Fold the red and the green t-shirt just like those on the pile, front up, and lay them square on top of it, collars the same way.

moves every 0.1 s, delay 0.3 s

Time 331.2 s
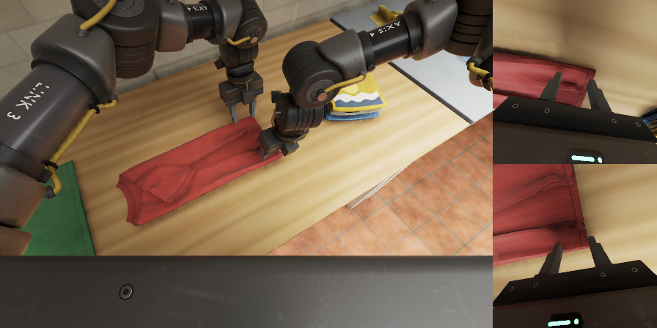C560 R519637340487597521586501550050e579539335 L499637370505599491587500550050e457548332 E500560

hold
hold
hold
R499501500 L499501500
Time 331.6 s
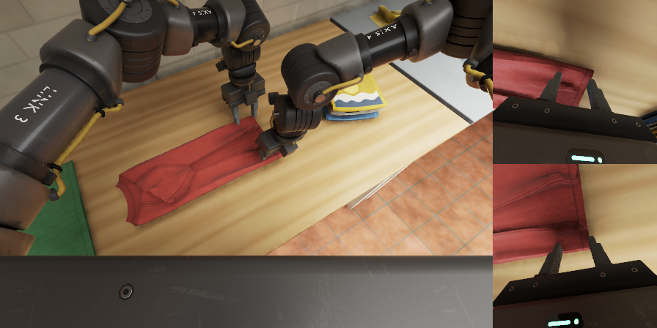C560 R518638340487597520585501552050e579539335 L500638370505599491585500552050e458549332 E500560

R499502500 L500502500
R499504500 L500504500
R499505500 L501505500
R499506500 L501506500
R499506501 L501506500
R499506501 L501506500
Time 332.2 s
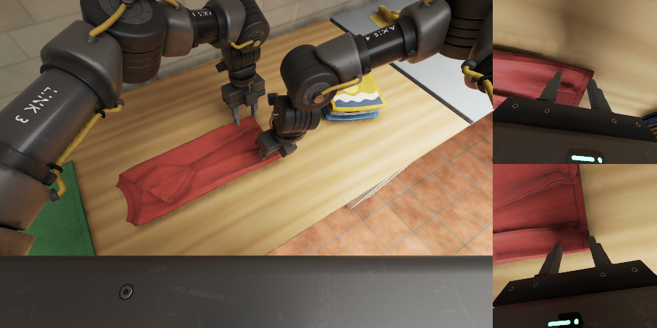C560 R518639340487597520585501552050e579541335 L500639370505599491585500552050e459550332 E500560

R499506501 L501506500
R500505500 L500505500
R500503500 L500504500
hold
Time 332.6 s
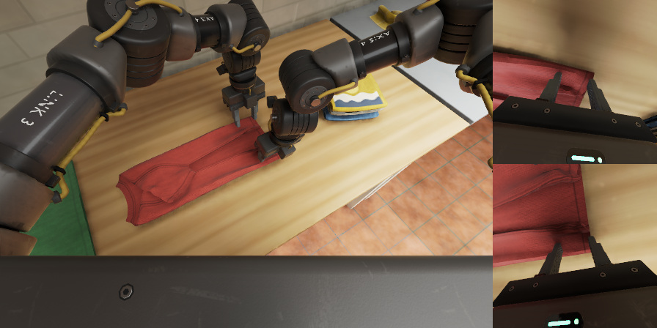C560 R517641340487597520586501552050e578543335 L500641370505599491586500552050e460552331 E500560

R500501500
hold
hold
hold
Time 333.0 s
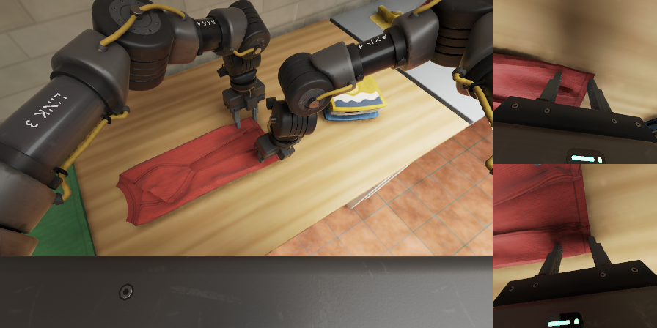C560 R517642340487597520586500552050e578543336 L500643371505599491585500552050e460552331 E500560

hold
R500501500500500500496 L500501500500500500496
R499501499 L499501499
R498501499500500500496 L498501498
R497501498 L497501498500500500496
R497501498500500500496 L497501499
R496501498 L497501499500500500496
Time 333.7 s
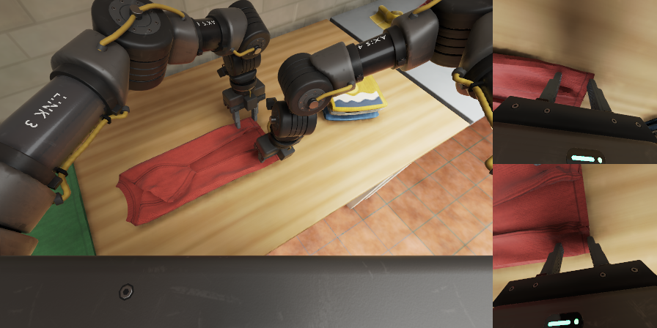C560 R517642340487597521586500552043e578543336 L500643370505599491585500552046e459552332 E500560

R497501498500499500496 L496501498
R496501498 L496501498500500500496
R497501498500500500496 L496501498
R496501498 L497501499499500500496
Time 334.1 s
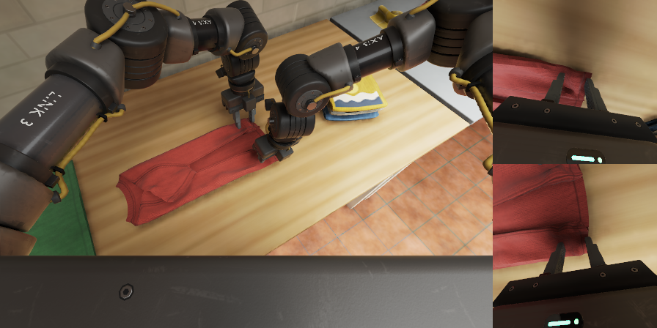C560 R516642340487597521586500552035e576544336 L499643370506599492585500552039e457552332 E500560

R497501499500500500496 L497501498
R497501499 L497501498500500501496
R497501499500500501496 L496501498
R496501498 L496501499500500500496
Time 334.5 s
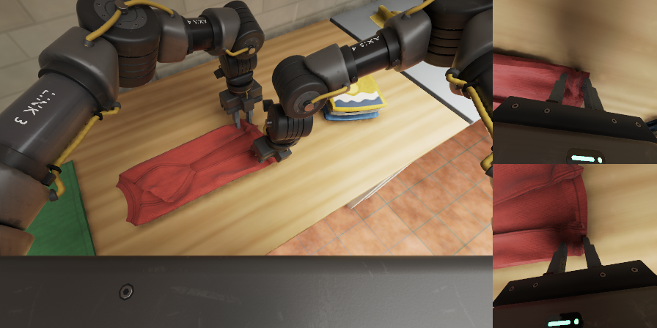C560 R515642339488597521585500552027e575544336 L498643369506599491585500552031e455552332 E500560

R496501498500500500496 L496501499
R496501498 L497501498500500500496
R496501498499500500496 L497501498e497495501
L498501499500500500496e498496501
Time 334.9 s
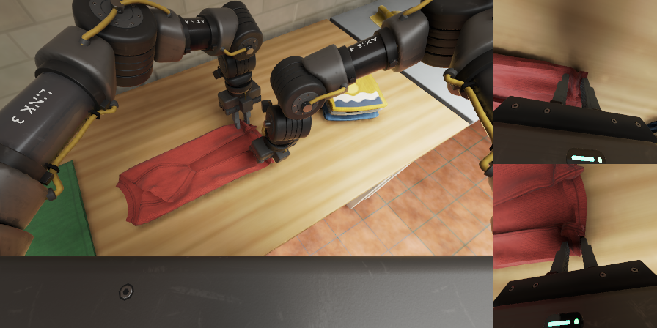C560 R514642338487597521585500552019e574544336 L497643368505599491585500552023e453551333 E500560

R499501500500500501496
L500501500499500500496
R499501500500500500497
R499501500 L500501500500500500497
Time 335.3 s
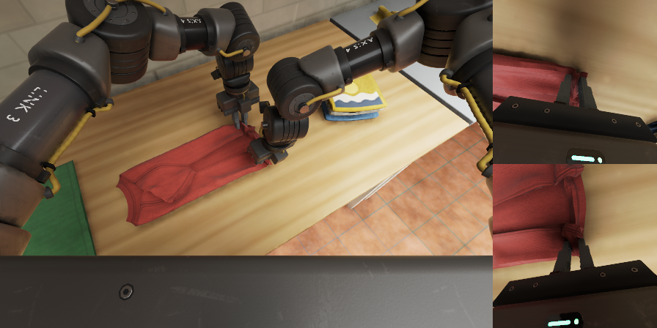C560 R513643338488597520585500552012e573544336 L496643368505599492585500552016e452550333 E500560

R499501500500500500497
L499501500500500500497
hold
hold
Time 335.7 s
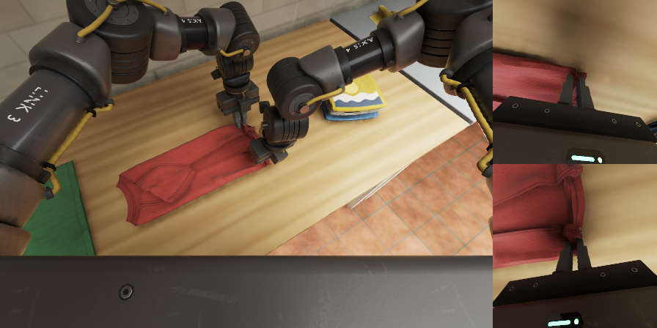C560 R513642338487597521585500552007e573544336 L496643368505599491585500552009e452550333 E500560

R499501500500500500497 L500501500
hold
hold
hold
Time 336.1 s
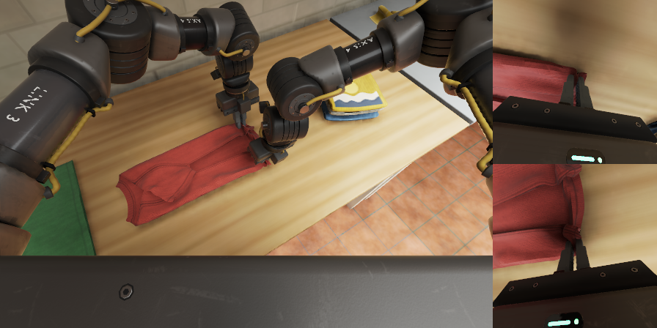C560 R513642338487597521585500552006e573544336 L496643368505599491586500552007e452550333 E500560

R499499500 L499499500
R498497499500500500506 L498497499
R496492498e496492500 L496492498
R495488498e494486499 L495488497
R492482496e492482499 L492482496
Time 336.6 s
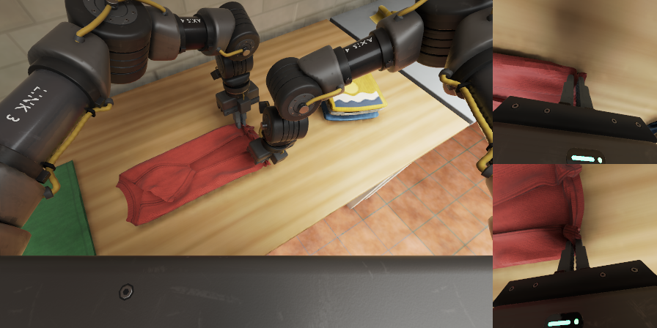C560 R513642338488597521585500552006e573543336 L496642368505599491586500552007e452550333 E500560

R491480494 L490480494
R488475494 L488475494
R487477492 L486476492e478479501
R484475492 L484474492e478473499
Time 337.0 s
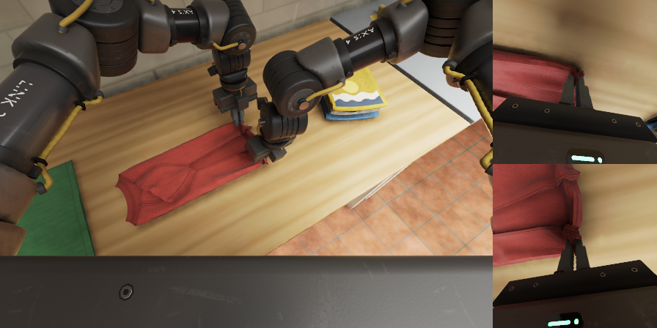C560 R511636336487597521585500552006e570537335 L493637366505599491585500552007e446545333 E500560

R483475491 L483475491
R483476490 L483477490
R482476490 L482476490
R482478490 L481477490e478481496
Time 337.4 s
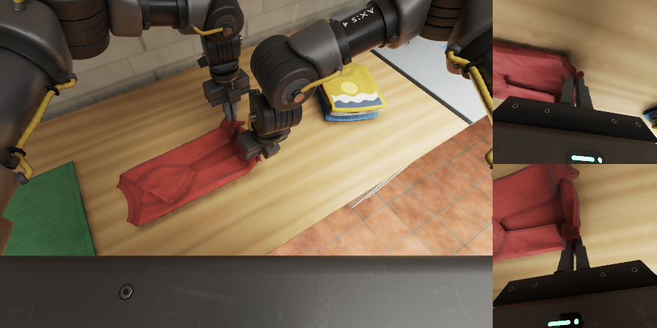C560 R505628333487597521585500552006e564530334 L488628363505599491585500552007e438536333 E500560

R481478490 L480478489e477474493
R480479489 L480478489e478474492
R480479489 L480479488
R480480488 L480480489
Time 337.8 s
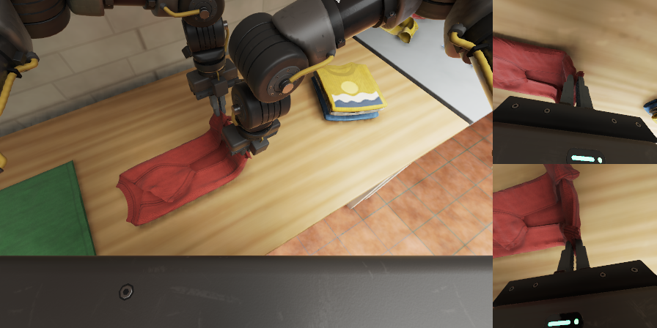C560 R498618329488597521585500552006e557522332 L481618359505599491585500552007e428528331 E500560

R480480489 L480481489
R479481488 L480480489
R479481488 L479481488e479481489
R479482488 L478481487e480477486
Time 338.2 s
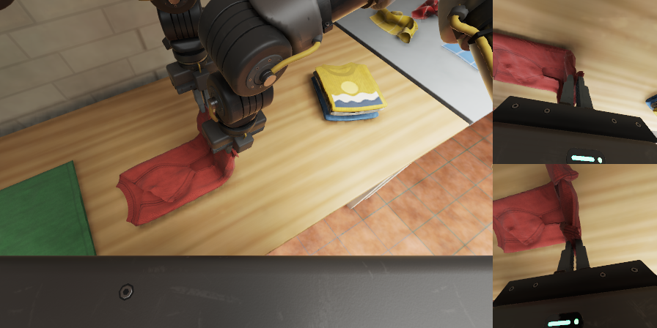C560 R490610324488597521585500552006e549516329 L473610354506599491585500552007e419521328 E500560

R479482488 L478482487e480480486
R480484488 L480483488e480487488
R481485489 L481486489e481489489
R484489491 L484489491
